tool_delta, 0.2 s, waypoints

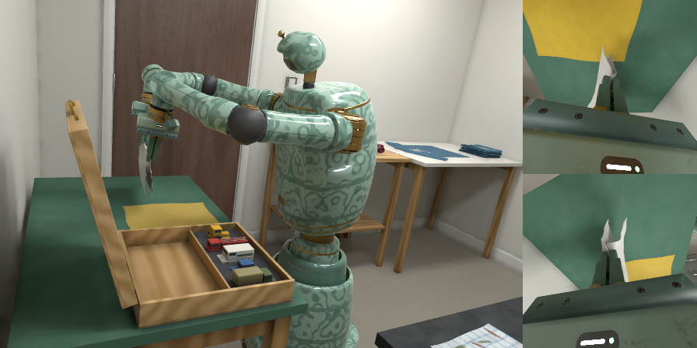R -361 295 1333, -8 98 -20, 93 14 33, 2. L -285 299 1130, -18 98 10, -93 -13 -35, 2. Base. Camera 464, 3 26 96, 99 -12 0

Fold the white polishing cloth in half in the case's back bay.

R406465510509500500501 L592536480492501503501 B500500500
